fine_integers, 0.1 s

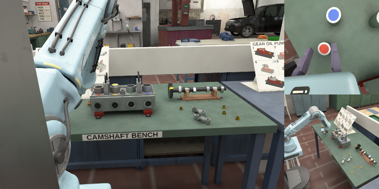R 596 128 39, 16 56 -82, 96 -26 0, 46. Base. Camera -208 -170 395, 94 -4 -34, -5 -100 -2
59584,12789,3935,-21363,-16317,-6842,4636,0,0,0

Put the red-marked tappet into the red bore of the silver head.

59563,12696,3543,-21365,-16318,-6849,4636,2,12,0
